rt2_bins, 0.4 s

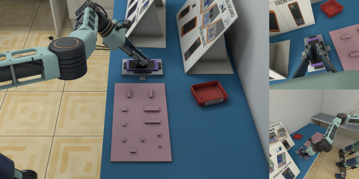R 644 363 853, 66 -12 -74, -18 -98 0, 16. Camera 429 -632 1692, 13 70 -70, 98 -18 0

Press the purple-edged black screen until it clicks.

0 126 128 144 128 128 128 153
